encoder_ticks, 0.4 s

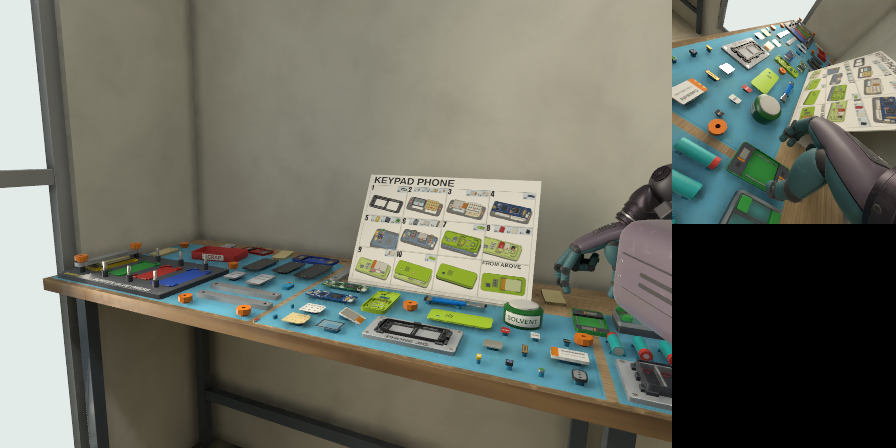R joints 50 90 72 78 -52 51 -64, 601 -3 871, 1 0 -100, 27 96 0, 62, tips 15 8 124, 24 85 125, 6 85 125, -10 40 66, -21 39 60. Torso joints 766. Base. Camera -270 358 1130, 97 16 -17, 16 -99 2
2617,3071,2873,2933,1461,2630,1314,62,15,8,124,24,85,125,6,85,125,-10,40,66,-21,39,60,766,0,0,2048

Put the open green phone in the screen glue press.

2614,3083,2868,2923,1456,2625,1308,62,15,8,124,24,85,125,6,85,125,-10,40,66,-21,40,60,766,0,0,2048
